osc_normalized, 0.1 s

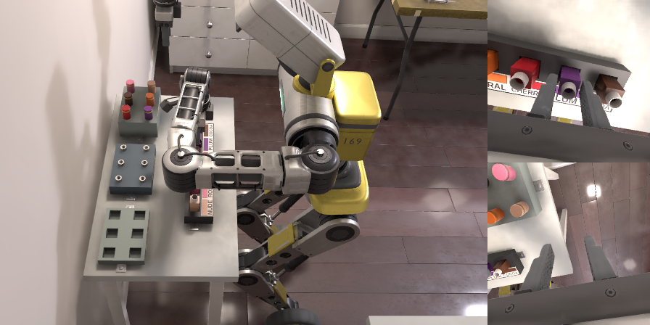R 424 -343 204, 0 0 -100, 0 -100 0, 40. L 325 -67 71, 0 0 -100, 1 -100 0, 30. Base. Camera 301 938 1153, -8 -64 -76, -100 3 8

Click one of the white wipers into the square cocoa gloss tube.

[0.000, 0.000, 0.000, 0.000, 0.000, 0.000, 0.27, 0.082, 0.019, 0.105, 0.000, 0.000, 0.000, 0.46, 0.000, 0.000, 0.000]
